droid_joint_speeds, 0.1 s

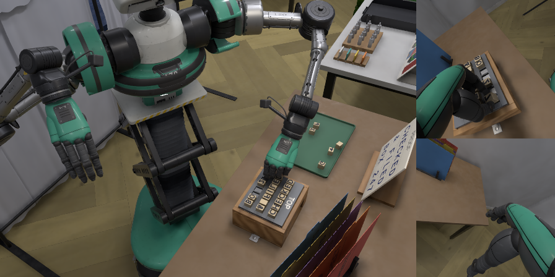R joints 24 70 23 139 80 -106 41, 351 -301 366, 1 0 -100, 100 0 1, 96, tips 15 -12 123, 21 106 124, 4 106 125, -13 107 122, -28 104 102. L joints 90 67 -103 114 98 -43 -17, 422 154 104, -14 -3 -99, -51 86 4, 3, tips 16 -34 124, 16 -60 125, 7 -45 63, -10 -43 56, -22 -42 51. Torso joints 270. Base. Camera 983 -316 954, -64 31 -70, 48 88 -5

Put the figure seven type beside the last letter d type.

[0.00, 0.00, 0.00, 0.00, 0.00, 0.00, 0.00, 0.00, 0.000, 0.000, 0.000, 0.000, 0.000, 0.000, 0.000, 0.000, 0.000, 0.000, 0.000, 0.000, 0.000, 0.000, 0.000, -0.10, 0.30, -0.06, 0.37, -0.58, 0.49, 0.13, 1.00, 0.000, 0.000, 0.000, 0.000, 0.000, 0.000, 0.000, 0.000, 0.000, 0.000, 0.000, 0.000, 0.000, 0.000, 0.000, 0.000, 0.000, 0.000, 0.00]
